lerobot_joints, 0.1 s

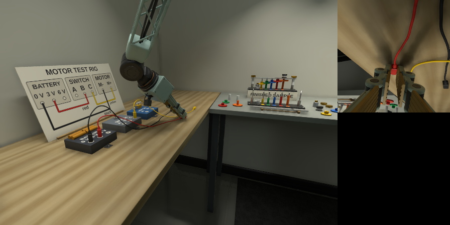R joints 24 72 69 -57 59 -46, 789 -612 30, -34 -64 -69, 88 -47 0, 12. Torso joints 222. Camera 534 167 283, 36 -89 -29, -93 -37 -2
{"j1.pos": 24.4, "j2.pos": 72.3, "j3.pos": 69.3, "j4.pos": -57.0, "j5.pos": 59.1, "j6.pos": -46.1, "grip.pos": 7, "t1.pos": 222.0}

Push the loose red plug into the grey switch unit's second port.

{"j1.pos": 24.7, "j2.pos": 71.5, "j3.pos": 69.6, "j4.pos": -55.6, "j5.pos": 58.4, "j6.pos": -46.6, "grip.pos": 0, "t1.pos": 222.0}
